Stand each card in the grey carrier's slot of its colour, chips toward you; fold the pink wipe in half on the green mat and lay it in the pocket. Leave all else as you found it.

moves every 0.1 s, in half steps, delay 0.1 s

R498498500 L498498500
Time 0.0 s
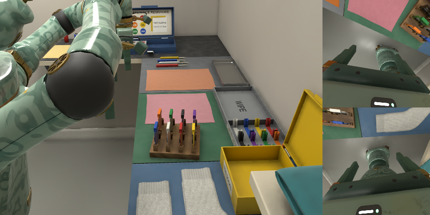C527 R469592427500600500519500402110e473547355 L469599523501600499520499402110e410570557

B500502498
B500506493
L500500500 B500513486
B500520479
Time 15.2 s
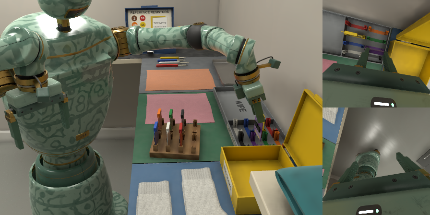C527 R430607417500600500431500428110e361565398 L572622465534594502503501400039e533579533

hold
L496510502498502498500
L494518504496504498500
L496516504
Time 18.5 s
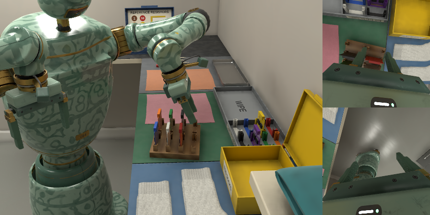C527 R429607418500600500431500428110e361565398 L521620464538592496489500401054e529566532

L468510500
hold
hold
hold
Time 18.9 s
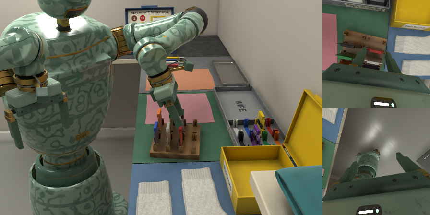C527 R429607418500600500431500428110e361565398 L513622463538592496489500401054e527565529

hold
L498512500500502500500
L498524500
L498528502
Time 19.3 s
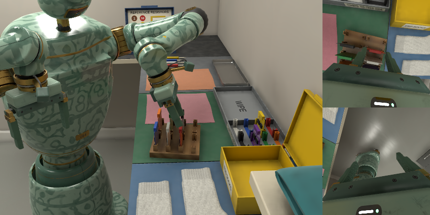C527 R429607418500600500431500428110e361565398 L513623463538592496489500401054e528565529

L498524502e506522498
L498516502
L498510502
hold
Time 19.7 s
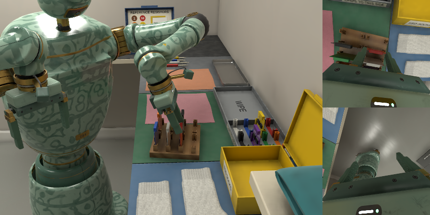C527 R429607418500600500431500428110e360565398 L513628463538592496488500401054e529569528

L500500500
L500498500500500500477
hold
hold
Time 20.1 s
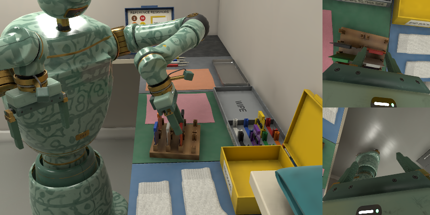C527 R429607418500600500431500428110e360565398 L513629463538592496488500401049e529570528

hold
L500496502
L498482502
L498462500
L498442500
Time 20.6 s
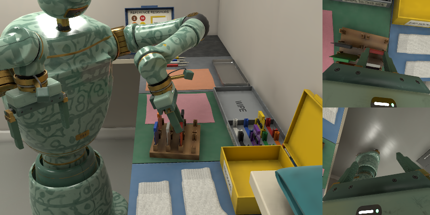C527 R429607418500600500431500428110e360565398 L513628464538592496488500401039e528569528

L498434502
L508436505
L523444510500498500500e500480522
L553464518500496502500
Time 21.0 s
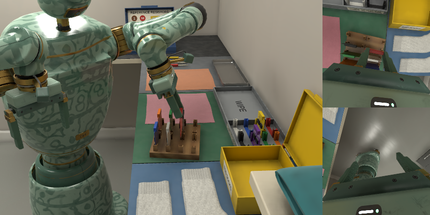C527 R429607418500600500431500428110e360565398 L514615464538592495488500401039e526560530

L580484526500494502500
L598496533502494502500
L602498535502494500500
L602500533500494500500
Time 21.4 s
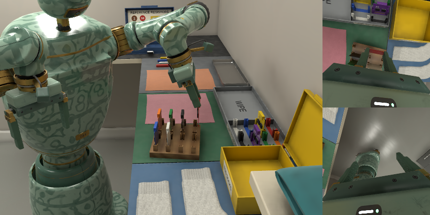C527 R429607418500600500431500428110e360565398 L529610469536593497492500400039e530562540

L602500533500492500500
L602498533500492500500e514530531
L600498533500494500500e512530527
L602500533500494500500e509526519
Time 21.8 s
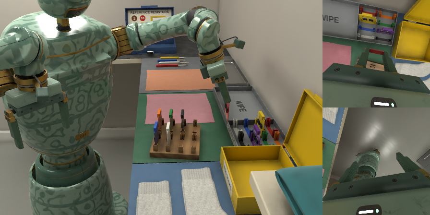C527 R429607418500600500431500428110e360565398 L552610476535594499497500400039e534568548

L604500531500494500500e507526509
L596498531500494500500e504518504
L592500529e502514498
L583498524500498498500e501514492
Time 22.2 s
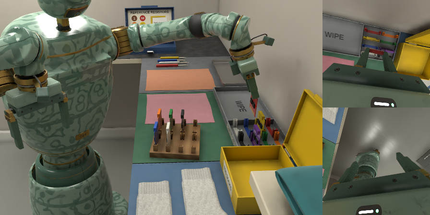C527 R429607418500600500431500428110e360565398 L574610483533594501501501400039e536574550

L569506521
L547520513
L528536508
L512548503
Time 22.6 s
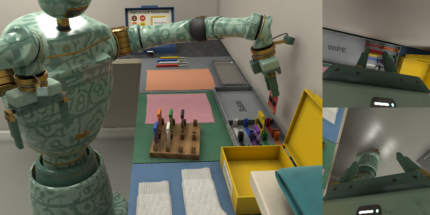C527 R429607418500600500431500428110e360565398 L589613488533594502503501400039e536577548

L502552500
L498534500
hold
hold
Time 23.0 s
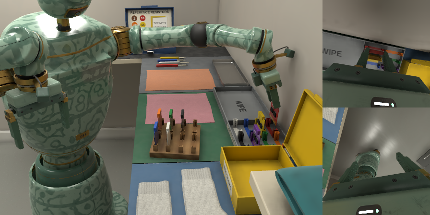C527 R430607418500600500431500428110e360565398 L591622488534594502502501400039e537582550

L498498500498500500490
hold
hold
hold
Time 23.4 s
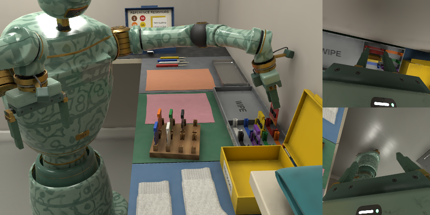C527 R429607418500600500431500428110e360565398 L590622488534594501502500400039e537582550

hold
hold
hold
L498496502
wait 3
L498514502498500500500
L498528502
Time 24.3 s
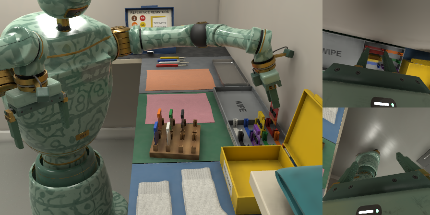C527 R429607418500600500431500428110e360565398 L590622488534594501502500400039e537583551

L498530502498500500500
L498526502
L498526502
L498524500
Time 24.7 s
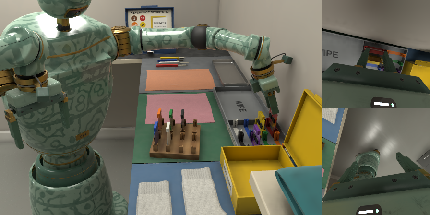C527 R429607418500600500431500428110e361565398 L590628488535594500503499400039e537585552

L498518500
L498512500
L496506500
L498502500500500502515
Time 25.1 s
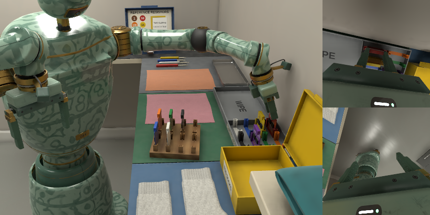C527 R429607418500600500431500428110e360565398 L590633488534594500503499400039e538587552

hold
L498500502
hold
L500496502
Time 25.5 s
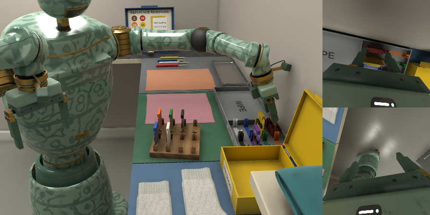C527 R429607418500600500431500428110e360565398 L590633488534594500503499400054e538587552

L496482500
L492466499
L484448501
L472440500
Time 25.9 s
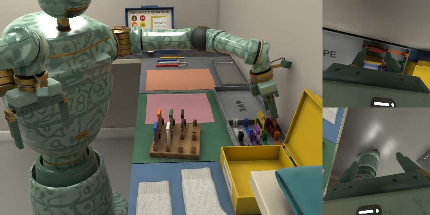C527 R429607418500600500431500428110e360565398 L589628488534594500503499400054e537584553

L450450498500502498500
L428470497500504498500
L408484498500506500500
L396494497500506500500
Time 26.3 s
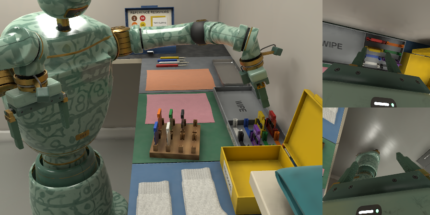C527 R429607418500600500431500428110e360565398 L579620488535594499501499400054e537581556

L392500496502506500500
L392500496502506500500
L392500496502506500500
L390500496502506500500
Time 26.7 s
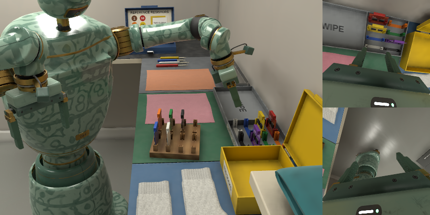C527 R429607418500600500431500428110e360565398 L557619487536593498496499400054e537577560

L392500496502508500500
L394500497502508500500
L400502497500506500500
L408506496500504500500
